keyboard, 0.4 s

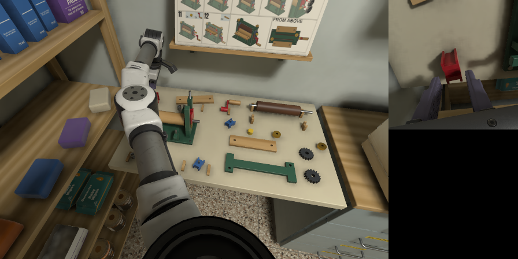R -185 534 687, -18 98 1, -5 0 -100, 35. Base. Head 10 50. Camera 605, 0 76 65, 100 0 0

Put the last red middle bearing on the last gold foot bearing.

> a5 f25 w1
